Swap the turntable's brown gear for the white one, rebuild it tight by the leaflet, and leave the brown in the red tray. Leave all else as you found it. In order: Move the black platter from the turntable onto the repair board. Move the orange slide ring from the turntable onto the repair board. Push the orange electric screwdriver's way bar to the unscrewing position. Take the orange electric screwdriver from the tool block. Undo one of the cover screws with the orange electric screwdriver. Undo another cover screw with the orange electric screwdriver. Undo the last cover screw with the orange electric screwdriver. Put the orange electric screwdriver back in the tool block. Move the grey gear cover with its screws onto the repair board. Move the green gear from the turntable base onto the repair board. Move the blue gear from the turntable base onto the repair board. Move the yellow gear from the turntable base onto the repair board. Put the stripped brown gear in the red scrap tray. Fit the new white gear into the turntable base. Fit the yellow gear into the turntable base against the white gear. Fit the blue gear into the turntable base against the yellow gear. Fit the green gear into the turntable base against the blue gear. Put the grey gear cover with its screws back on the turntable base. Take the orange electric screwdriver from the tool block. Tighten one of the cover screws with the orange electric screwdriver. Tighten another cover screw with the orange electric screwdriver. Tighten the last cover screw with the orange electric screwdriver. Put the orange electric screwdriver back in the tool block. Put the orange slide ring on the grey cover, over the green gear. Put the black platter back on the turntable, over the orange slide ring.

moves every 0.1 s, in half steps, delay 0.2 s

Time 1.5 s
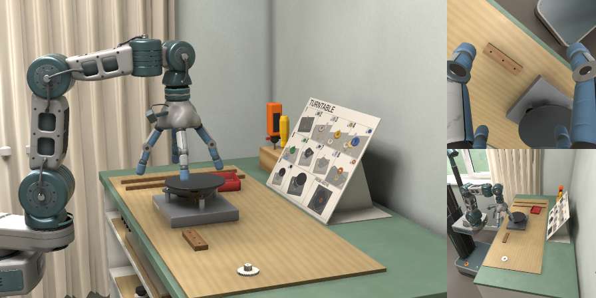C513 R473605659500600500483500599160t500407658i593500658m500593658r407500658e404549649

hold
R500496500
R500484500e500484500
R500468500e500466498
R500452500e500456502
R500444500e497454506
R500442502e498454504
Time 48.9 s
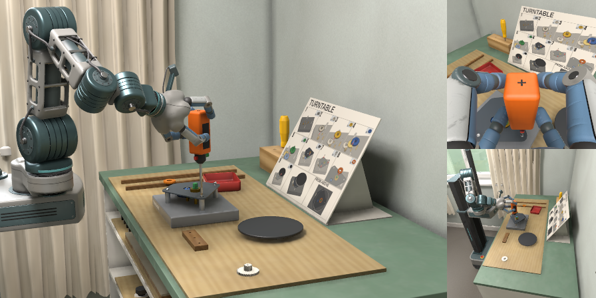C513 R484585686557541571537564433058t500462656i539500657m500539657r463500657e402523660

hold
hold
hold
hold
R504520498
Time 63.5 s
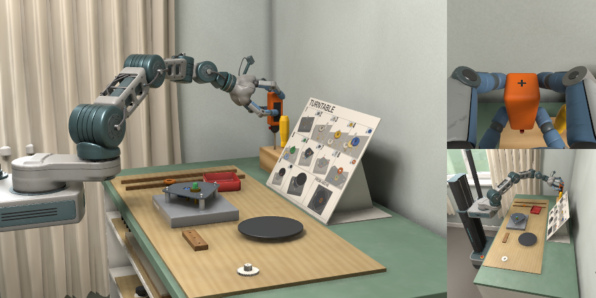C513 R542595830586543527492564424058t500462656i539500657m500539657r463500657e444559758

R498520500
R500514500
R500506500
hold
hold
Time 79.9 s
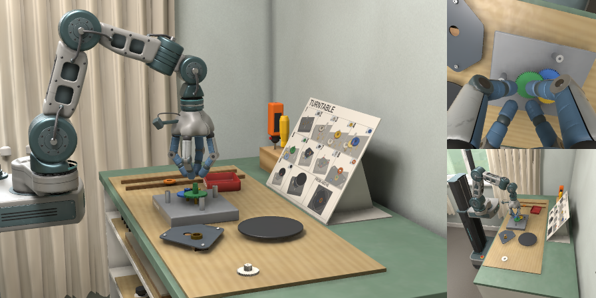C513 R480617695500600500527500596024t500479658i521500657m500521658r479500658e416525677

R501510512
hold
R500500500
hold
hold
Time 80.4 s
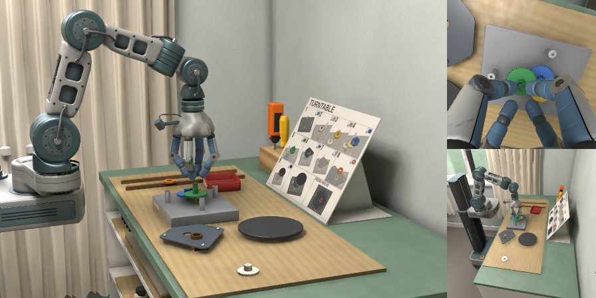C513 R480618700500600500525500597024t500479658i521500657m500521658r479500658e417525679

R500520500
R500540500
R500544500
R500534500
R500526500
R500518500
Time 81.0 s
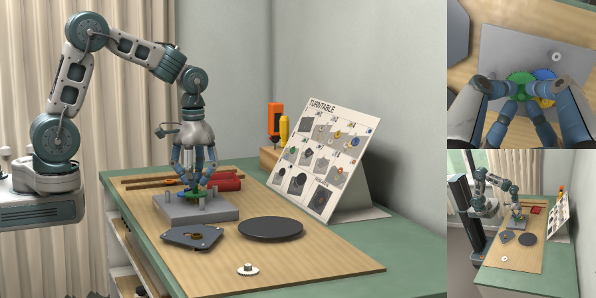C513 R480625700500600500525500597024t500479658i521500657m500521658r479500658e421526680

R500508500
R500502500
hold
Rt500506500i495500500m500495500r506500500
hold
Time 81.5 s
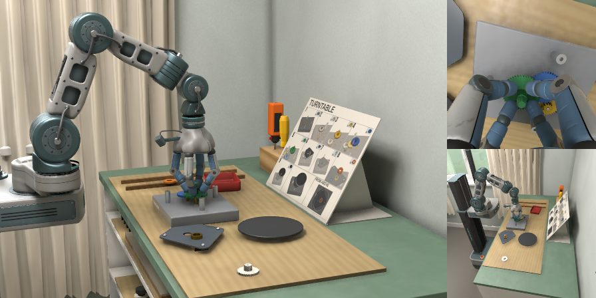C513 R480629700500600500525500597024t500479658i521500657m500521658r479500658e422527680

Rt500506500i495500500m500494500r506500500
Rt500506500i495500500m500494500r506500500
Rt500501499i495500500m500499499r502500499
Rt500503498i498500499m500496498r504500498
Rt500506496i493500496m500491495r509500495
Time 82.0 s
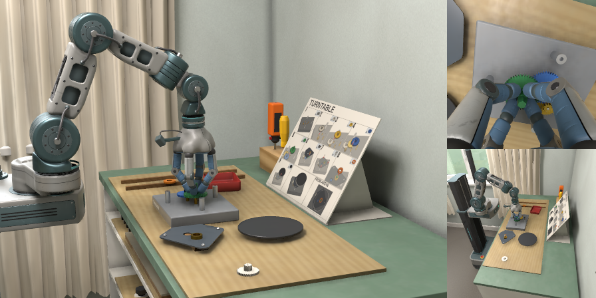C513 R480628700500600500525500597012t500485659i516500658m500516659r485500659e422527680

Rt500509496i490500494m500487494r513500494
Rm500488494r512500494
Rt500507497
hold
hold
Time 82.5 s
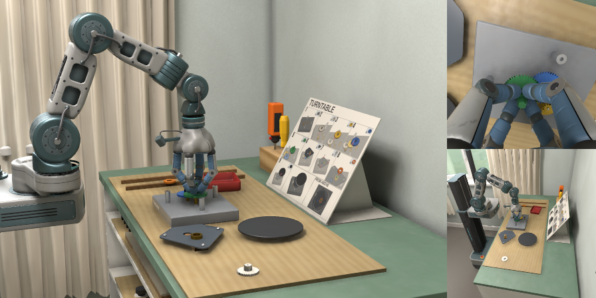C513 R480629700500600500525500597010t500486658i515500657m500515657r486500658e422527680

R500488500
R500474500
R502462500
R508460503
R525476509
R547494515
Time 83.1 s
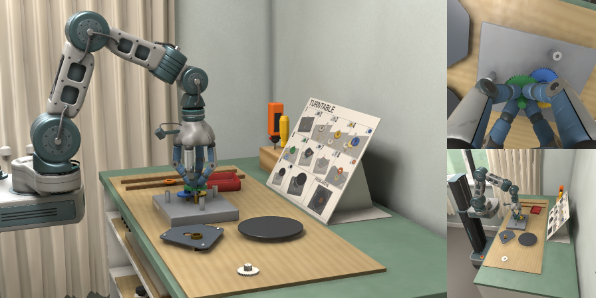C513 R481622700500600500525500597010t500486658i515500657m500515657r486500658e419525679

R568512522
R582524525
R587536528t500508496i489500494m500488494r512500493e583540531
R587546528m500487493r513500493e581550529
R585550528e579550531
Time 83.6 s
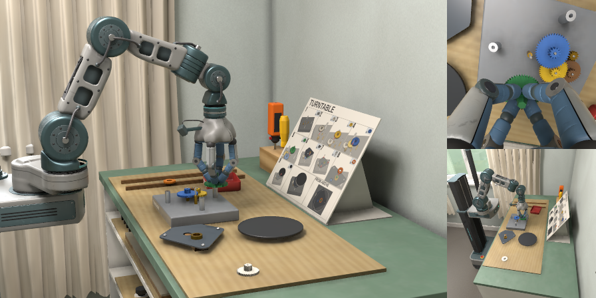C513 R499625705499600500525500597010t500486657i515500657m500515657r486500658e436532686

R581548527
R568544522
R551540516
R529534509
R511530505
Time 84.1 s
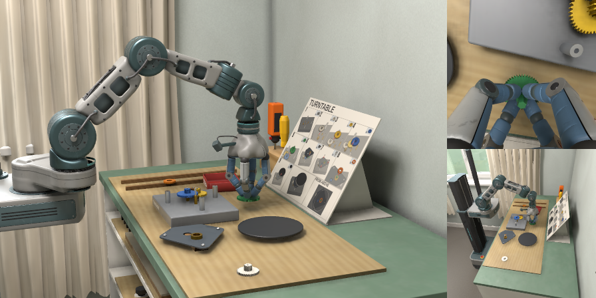C513 R518637711499600500525500597010t500486657i515500657m500515657r486500657e455544693

R504522500
R500516500
hold
hold
R500500498
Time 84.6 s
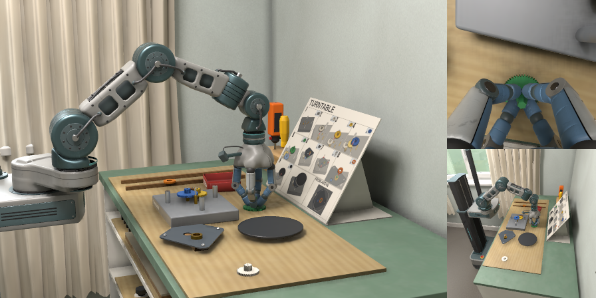C513 R520643712500600500525500597010t500486657i515500657m500515657r486500657e457546694

hold
R500500500
hold
Rt500506497i491500495m500491495r510500495
Rt500502499i497500499m500497499r503500499
Rt500499500i501500500m500501500r499500500
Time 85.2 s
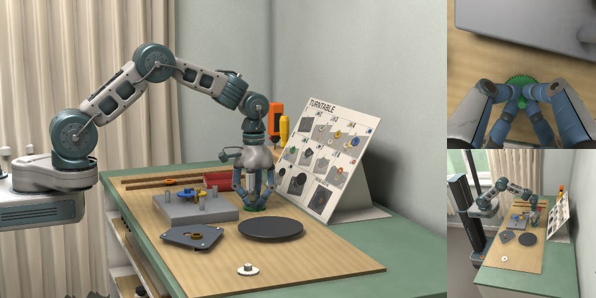C513 R520643712500600500525500597010t500486657i515500657m500515657r486500658e457546694

Rt500497500i503500500m500503500r497500500
Rt500495500i505500500m500505500r495500500
Rt500493500i506500500m500506500r494500500
Rt500496500i503500500m500503500
Rr498500500
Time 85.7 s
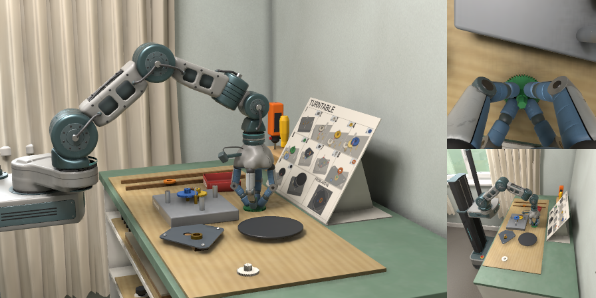C513 R520643712500600500525500597019t500482658i519500657m500519658r482500658e457546694

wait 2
R500496500
R500480500
R498460500
R494444499
R482438498t500499500i501500500r499500500
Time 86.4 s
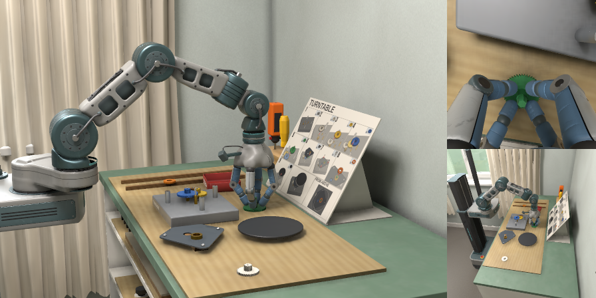C513 R520640712500600500525500597024t500479658i521500657m500522658r479500658e456545694

R456444495
R430456492
R411466490
R403470489
R399472489
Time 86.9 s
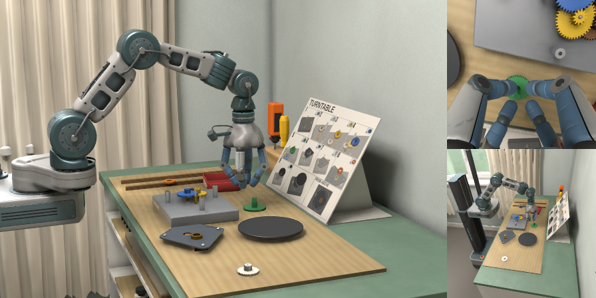C513 R509626711501600500525500597025t500478658i522500657m500522658r478500658e442534690

R399474489
R405476489
R413482490
R432496492
R456508495
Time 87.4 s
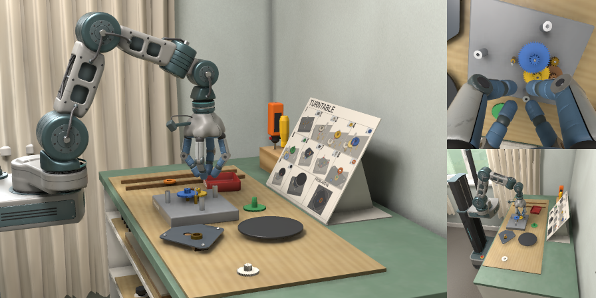C513 R485620708501600500525500597025t500478658i522500657m500522658r478500658e423526683

R480508498
hold
R498500500
hold
hold
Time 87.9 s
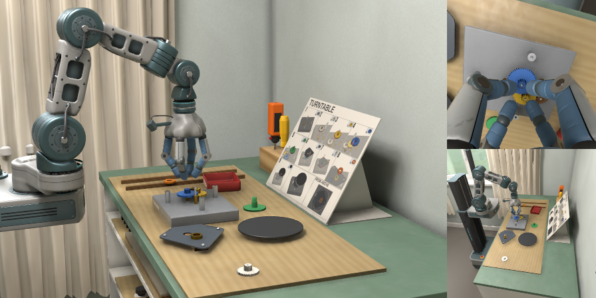C513 R475620707500600500525500597025t500478658i522500657m500522658r478500658e415524680

R500522500
R500542502e515512506
R502544502
R500534500
R500526498
R500518500
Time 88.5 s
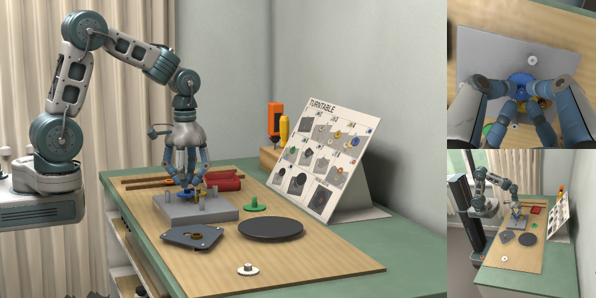C513 R475627707500600500525500597025t500478658i522500657m500522658r478500658e419526682

R500508500
hold
Rm500501500
Rt500505500i495500500m500495500r506500500
hold
Rt500506500i495500500m500495500r506500500
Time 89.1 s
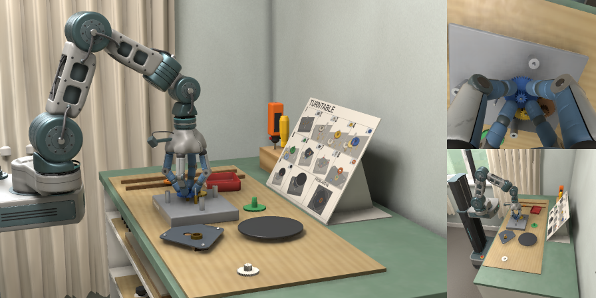C513 R475631707500600500525500597025t500478658i522500657m500522658r478500658e420526682

Rt500506500i495500500m500495500r506500500
Rt500506500i495500500m500495500r506500500
Rt500501500i495500500m500497500r501500499
Rt500503498i497500498m500496498r505500497
Rt500506496i493500496m500491495r510500495
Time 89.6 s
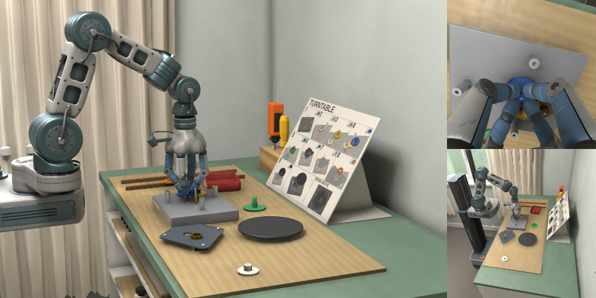C513 R475630707500600500525500597011t500486659i515500658m500516659r485500659e420526682

Rt500509495i489500493m500487493r514500493
Rt500508496i490500495m500489494r512500494
hold
Rm500489494
hold
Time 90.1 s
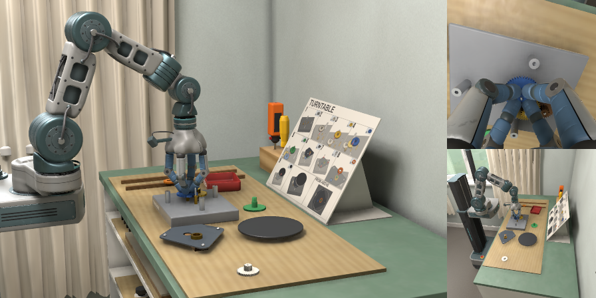C513 R475631707500600500525500597009t500486657i514500657m500515658r486500658e420526682

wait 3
R500502500
hold
hold
R500488500t500508496i489500494m500487493r513500493
R500474500
R500458500
R500454504
R494468519
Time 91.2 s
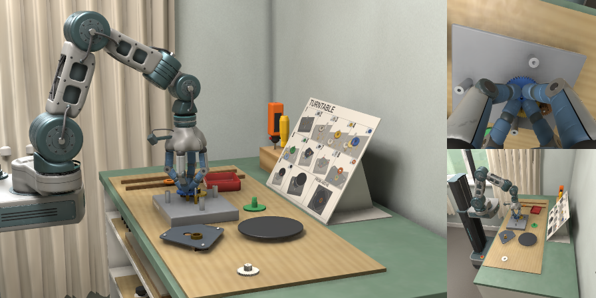C513 R475627707500600500525500597009t500486657i514500657m500514657r486500658e417525681

R488490537
R481514558
R476528574
R470536585
R470540591
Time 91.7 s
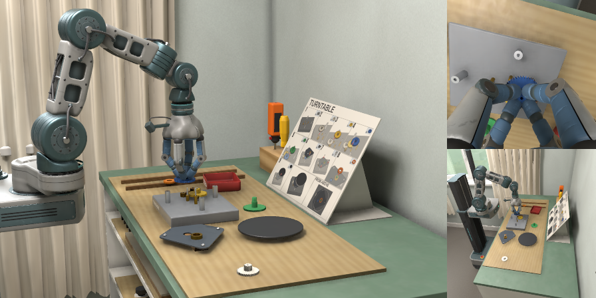C513 R472624716500600500525500597009t500486657i514500657m500514657r486500658e418525685

R469540595
R470540591e520518555
R473538576
R480538556
R490536533
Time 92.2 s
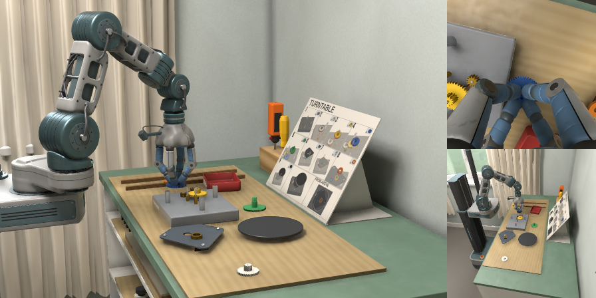C513 R464634740500600499525501597009t500486657i514500657m500514657r486500658e424528699

R496532514
R498524502
R500518500
hold
R500502500
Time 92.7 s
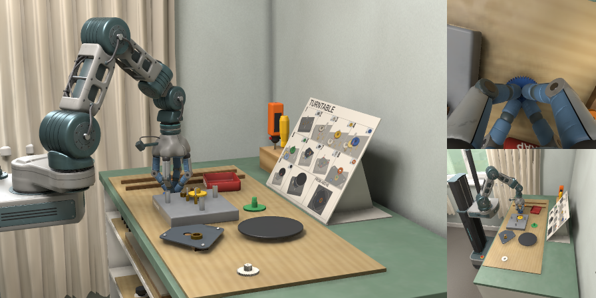C513 R462642746500600500525500597009t500486657i514500657m500514657r486500658e427531704

hold
hold
R500500500
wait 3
Rt500505498i493500496m500492496r507500497
R500502500t500501500i499500500m500499500r501500500
Rt500498500i502500500m500502500r498500500
Rt500496500i504500500m500504500r496500500
Rt500493500i507500500m500507500r493500500
Rt500492500m500507500r492500500
Rt500493500m500507500r492500500
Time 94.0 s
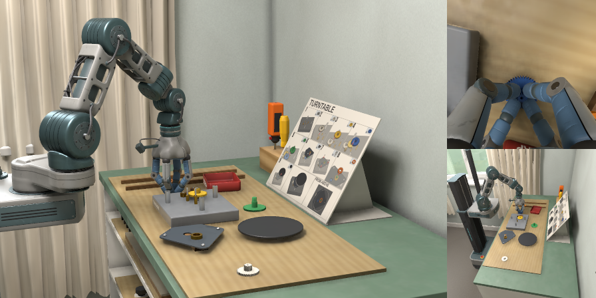C513 R462643747500600500525500597014t500484657i518500657m500517657r484500657e427531704

Rt500495500i501500500m500506500r494500500
Ri501500500r495500500
Rt500499500i499500500m500501500r499500500
R500494500t500504499i494500498m500493498r507500498
R500476500t500507498i490500496m500488496r512500496
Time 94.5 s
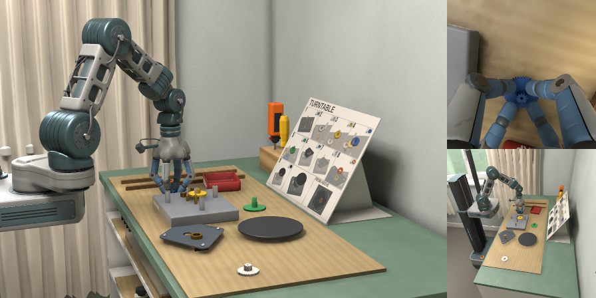C513 R462643747500600500525500597030t500476657i522500657m500525657r475500657e427531704

R505456492t500508497i489500495m500488495r512500495
R515446477t500499501i505500502m500503502r497500502
R525444457
R537450436
R547456421
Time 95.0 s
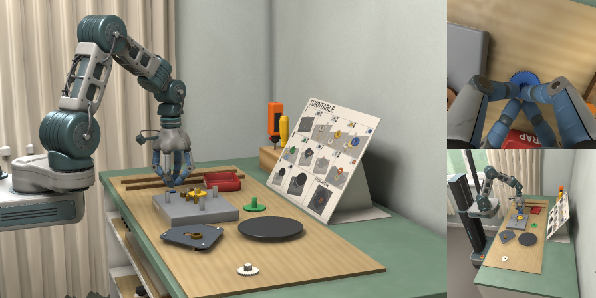C513 R464634743500600500525500597017t500481656i516500655m500517655r483500655e424527698

R550462415
R550466417
R545470424
R539480436
R530496451
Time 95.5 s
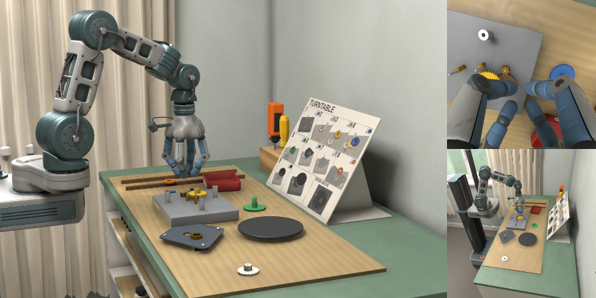C513 R476623722500600500525500597024t500478657i521500657m500522657r478500657e422525687

R518508468
hold
R502502498
hold
hold
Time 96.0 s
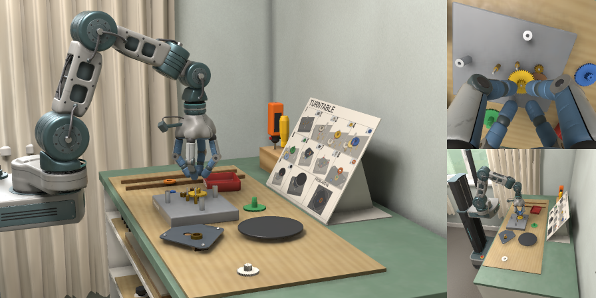C513 R481622713500600500525500597024t500478657i521500657m500522657r478500657e423526685

R500520500
R500540500
R500544500
R500534500
R500524500
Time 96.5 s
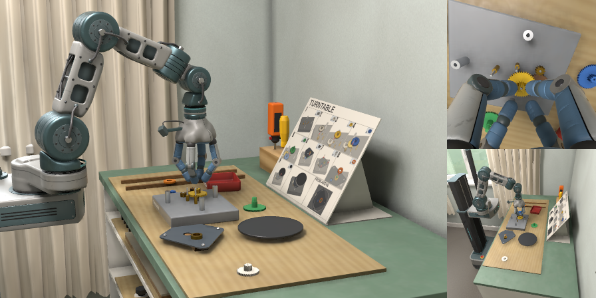C513 R481627713500600500525500597024t500478657i521500657m500522657r478500657e425527686

R500518500
hold
R500502500
Rt500504500i495500500m500496500r504500500
hold
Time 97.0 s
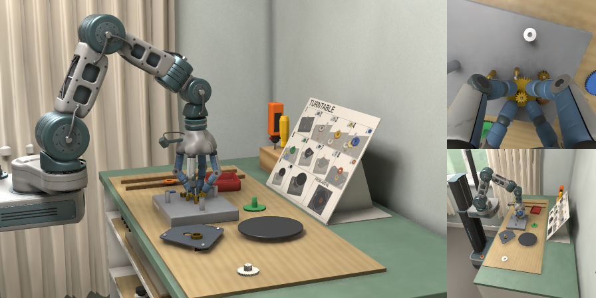C513 R481632713500600500525500597024t500478657i521500657m500522657r478500657e427528687

Rt500504500i495500500m500495500r505500500
Rt500504500i495500500m500495500r505500500
Rt500504500i495500500m500495500r504500500
Rt500504500i498500500m500495500r505500500
Rt500501500i498500499m500499500r501500500
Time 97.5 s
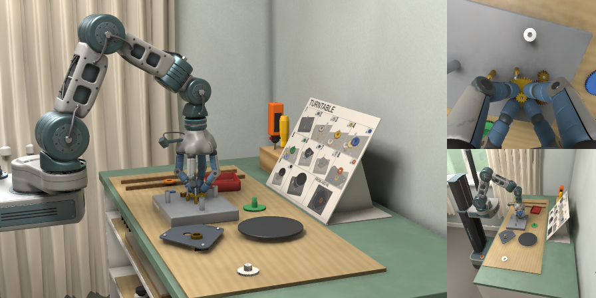C513 R481632713500600500525500597013t500484657i516500658m500516657r484500657e427528687

Rt500503498i493500497m500495497r505500497
Rt500506496i489500494m500490494r510500494
Rt500508496i486500493m500488493r512500493
Ri487500493
Rt500504498i491500496m500493497r507500497
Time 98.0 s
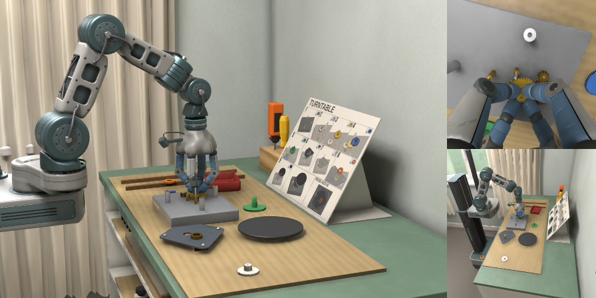C513 R481632713500600500525500597010t500485657i514500658m500514657r486500657e427528687

hold
hold
R500486500m500493496
R500470500
R502456500
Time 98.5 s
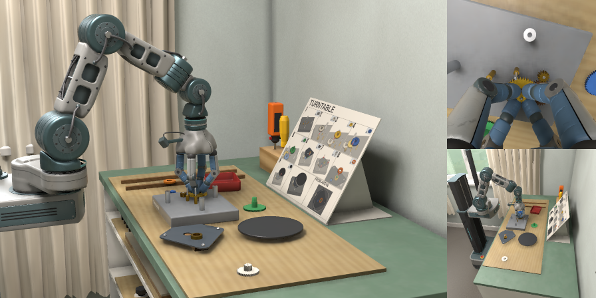C513 R481632713500600500525500597010t500485657i514500658m500514657r486500657e427528687

R509454505t500505498i491500495m500492496r508500496
R528468517i490500495r509500495
R549488530t500506497i489500494m500491495r510500494e538518520
R572510542t500507497m500490495r511500495
R587524550i488500493r511500494
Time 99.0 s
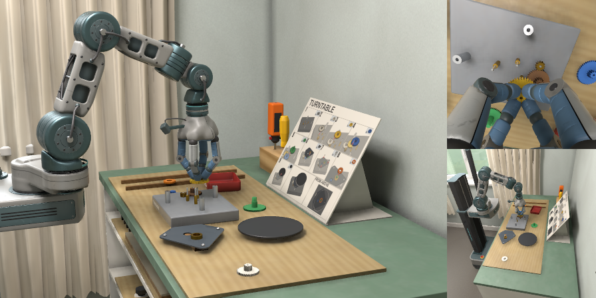C513 R485623716500600500525500597010t500485657i514500657m500514657r486500657e428528688

R593538555
R589550552m500489495
R572556542i488500494
R557558532
R536550520
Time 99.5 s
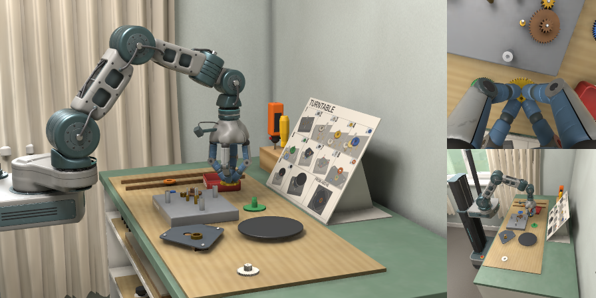C513 R508631728499600500525501597009t500486657i514500657m500514657r486500657e450539701

R519540510
R506528503
R500520502t500505497i490499495m500491495r509499495
Ri492499496m500493496r507499496
Rt500504498r507499497
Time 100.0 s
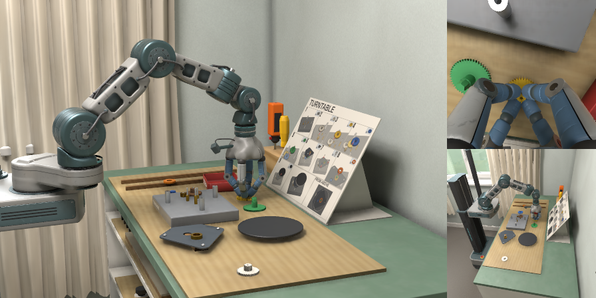C513 R514642732500600500525500597009t500486657i514500657m500514657r486500657e456545705

R500502500t500505498i491499496r508499496
hold
Ri491499496m500492496r509499496
Rt500503499i495500498m500496498r505500498
Rt500500499i500500499m500500501r499500500
Rt500498500i502500500m500502500r498500500
Rt500496500i504500500m500504500r496500500
Rt500494500i506500500m500507500r494500500
Rt500494500i507500500m500508500r493500500
Rt500495501i507500501m500507501r494500501
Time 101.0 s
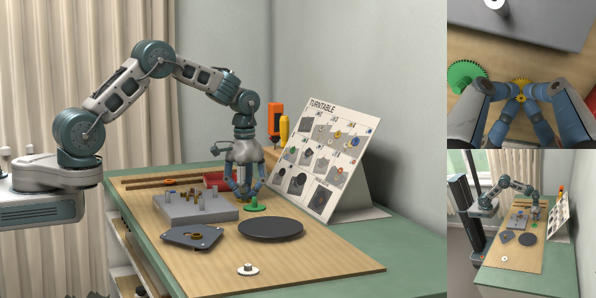C513 R514643732500600500525500597017t500481657i517500657m500517657r482500657e456545705

Rt500497501i506500501m500506501r495500501
Rt500497501i503500501m500503501
Rt500502499i496500498m500496498r504500498
R500490500t500506498i490500496m500489496r510500496
R500472500t500508497i487500495m500487495r513500495
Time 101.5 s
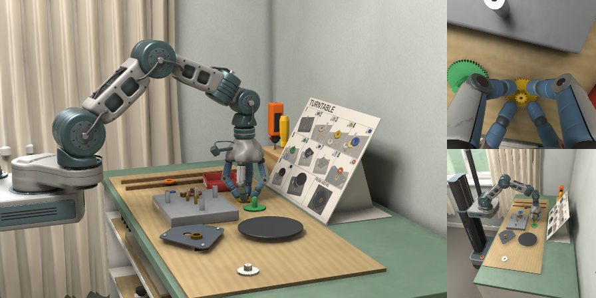C513 R514643732500600500525500597027t500477657i523500657m500523657r477500657e456545705

R490454497r509500496
R473448491t500496502i507500503m500507503r493500503
R450450482t500494503e449466470
R426456476i509500504
R411462470r496500502
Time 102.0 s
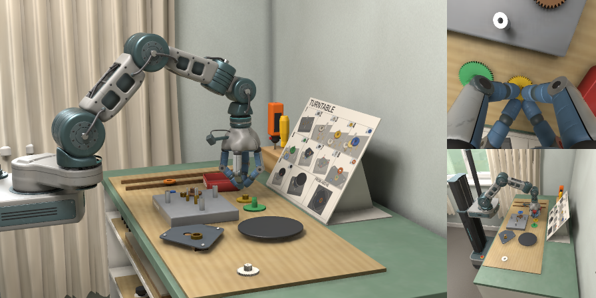C513 R509632730500600500525500597020t500480657i518500656m500518656r482500656e449539701

R405466469
R409470472
R417472473
R432482478
R451498485
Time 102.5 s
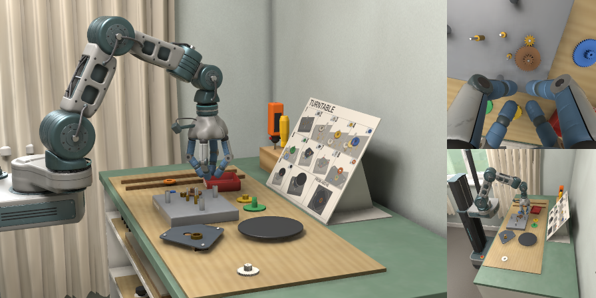C513 R487624724501600500525500597024t500478657i522500657m500522657r478500657e432529692

R471508491
hold
hold
hold
R500520500
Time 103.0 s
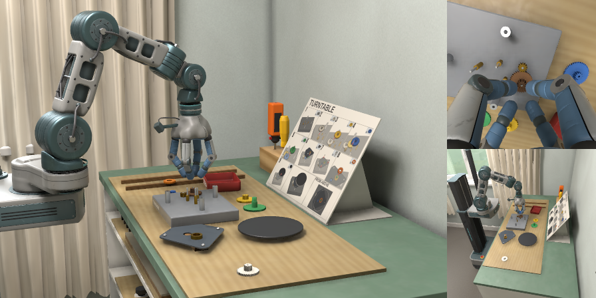C513 R478624721500600500525500597024t500478657i522500657m500522657r478500657e423526687

R500540500
R500544500
R500536500
R498526500
R500518500
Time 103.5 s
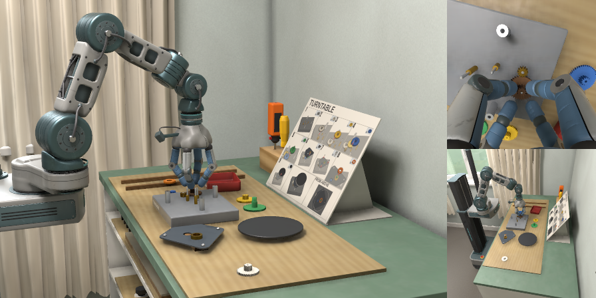C513 R478632721500600500525500597024t500478657i522500657m500522657r478500657e426528690

hold
hold
hold
Rt500505500i495500500m500496500r505500500
hold
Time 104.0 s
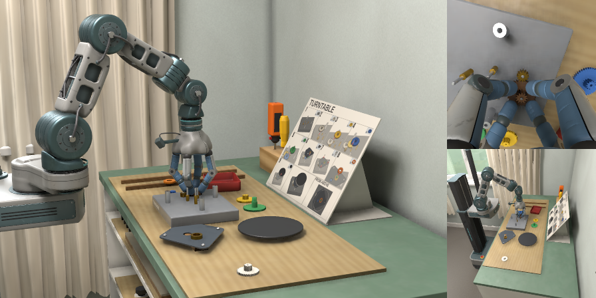C513 R478634721500600500525500597024t500478657i522500657m500522657r478500657e427528690

Rt500505500i495500500m500496500r505500500
Rt500505500i495500500m500496500r500500499
Rt500505500i495500500m500496500
Rt500501500i500500499m500496500
Rt500502499i498500499m500499500r502500499
